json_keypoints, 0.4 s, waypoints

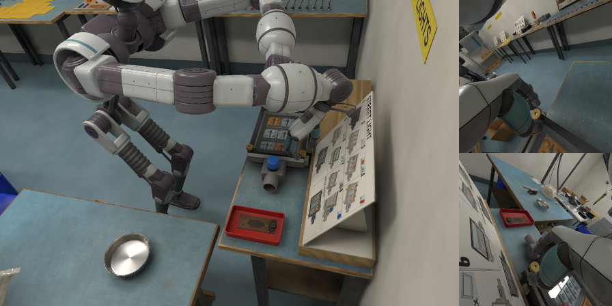R 818 -94 916, -1 2 -100, -72 -69 -1, 31, tips 21 33 153, 34 84 155, 9 84 155. L 593 132 916, 0 0 -100, 89 -46 0, 34, tips 21 -30 154, 34 -85 155, 9 -85 154. Base. Camera 995 -906 1769, -35 61 -71, 91 39 -12
{"right": {"points": [818.3, -96.0, 1036.3, 835.9, -76.6, 916.4, 799.3, -111.8, 916.1], "thumb": [21.0, 32.5, 153.3], "index": [33.6, 83.7, 154.8], "middle": [9.0, 83.8, 154.6]}, "left": {"points": [593.7, 131.9, 1035.6, 617.3, 119.3, 915.5, 569.2, 144.3, 915.6], "thumb": [20.9, -30.4, 153.7], "index": [33.7, -84.8, 154.9], "middle": [9.2, -85.3, 154.5]}, "base": [0.0, 0.0, 0.000]}

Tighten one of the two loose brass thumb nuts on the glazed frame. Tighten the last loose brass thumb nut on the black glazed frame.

{"right": {"points": [817.9, -94.1, 1037.0, 819.0, -69.3, 916.8, 816.2, -120.3, 917.1], "thumb": [21.0, 32.2, 153.3], "index": [33.6, 83.9, 154.8], "middle": [9.0, 84.0, 154.6]}, "left": {"points": [593.3, 131.3, 1035.8, 617.1, 118.7, 915.8, 568.9, 143.8, 915.9], "thumb": [20.8, -29.7, 153.6], "index": [32.9, -85.0, 154.8], "middle": [9.2, -85.4, 154.7]}, "base": [0.1, 0.0, 0.000]}
